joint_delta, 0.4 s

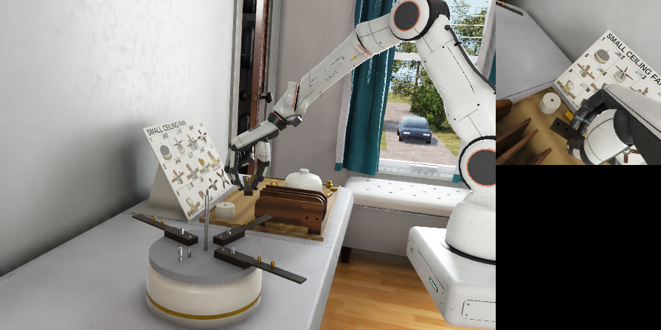R joints 45 31 95 35 48 -100, 591 -365 81, 0 0 -100, 99 16 0, 20, tips 21 45 176, 33 86 178, 9 86 178, -14 61 80, -31 59 72. Torso joints 417. Base. Camera 472 888 432, 9 -97 -23, -99 -11 5

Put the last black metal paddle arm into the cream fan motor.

R427430492356509740485t501514496i499493498m500493497r500500500l501500500 B500500500
